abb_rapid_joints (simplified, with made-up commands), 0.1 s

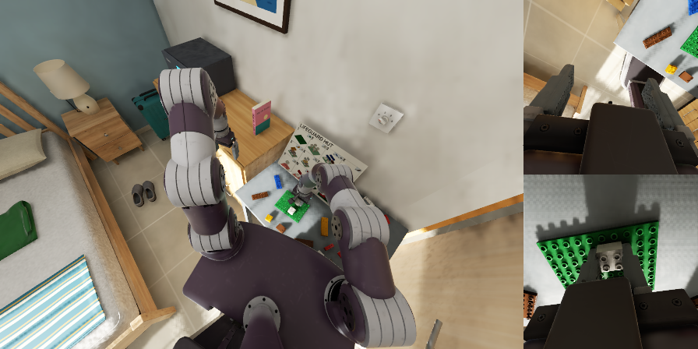R joints -28 74 21 63 1 22 40, 449 16 28, -1 0 -100, -23 -97 0, 31. L joints 32 17 29 93 0 40 -32, 390 395 325, 0 0 -100, 0 -100 0, 94. Torso joints 816. Base. Camera 5 32 937, 48 23 -85, 43 -90 0
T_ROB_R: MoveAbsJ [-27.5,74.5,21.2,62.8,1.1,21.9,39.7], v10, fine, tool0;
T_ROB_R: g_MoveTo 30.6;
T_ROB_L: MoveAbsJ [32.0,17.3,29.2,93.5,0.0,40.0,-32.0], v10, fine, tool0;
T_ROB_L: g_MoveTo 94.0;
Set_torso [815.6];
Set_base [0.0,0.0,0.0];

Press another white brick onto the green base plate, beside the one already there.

T_ROB_R: MoveAbsJ [-27.4,75.9,20.9,61.7,1.2,22.0,39.5], v60, fine, tool0;
T_ROB_R: g_MoveTo 20.5;
T_ROB_L: MoveAbsJ [31.9,17.4,29.1,93.3,0.0,40.1,-31.9], v10, fine, tool0;
